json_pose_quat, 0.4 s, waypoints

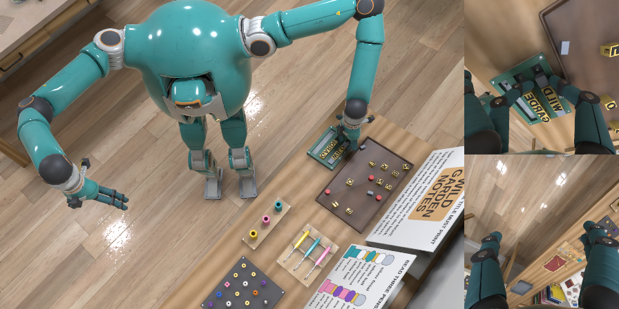R 529 -228 339, 0 0 -100, 0 100 0, 126, tips 0 -75 146, 12 74 147, -12 74 147. L 218 525 36, -2 1 -100, 95 31 -1, 66, tips 0 21 146, 12 -104 128, -12 -20 147. Base. Camera 910 274 1361, -45 -11 -89, 0 99 -12
{"right": {"position": [0.529, -0.228, 0.339], "rotation": [0.001, 0.000, 1.000, 0.001], "gripper": 0.126, "thumb": [0.000, -0.075, 0.146], "index": [0.012, 0.074, 0.147], "middle": [-0.012, 0.074, 0.147]}, "left": {"position": [0.218, 0.525, 0.036], "rotation": [0.011, -0.588, -0.808, 0.001], "gripper": 0.066, "thumb": [0.000, 0.021, 0.146], "index": [0.012, -0.104, 0.128], "middle": [-0.012, -0.020, 0.147]}, "base": [0.000, 0.000, 0.000]}

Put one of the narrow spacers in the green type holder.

{"left": {"position": [0.220, 0.525, 0.052], "rotation": [0.011, -0.585, -0.811, 0.001], "index": [0.012, -0.103, 0.128]}}
